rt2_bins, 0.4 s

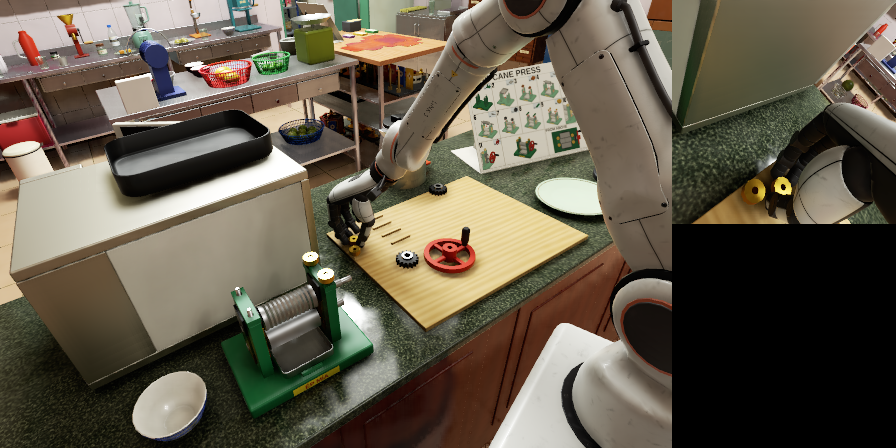R 666 -186 34, 0 0 -100, 99 14 0, 18, tips 22 46 176, 30 84 178, 5 87 178, -18 80 173, -40 83 155. Base. Camera 124 412 626, 58 -59 -56, -75 -66 -9

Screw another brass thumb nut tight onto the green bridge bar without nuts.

0 128 128 128 128 128 128 250 128 127 128 127 127 128 128 127 128 128 128 128 128 128 128 128 128 128
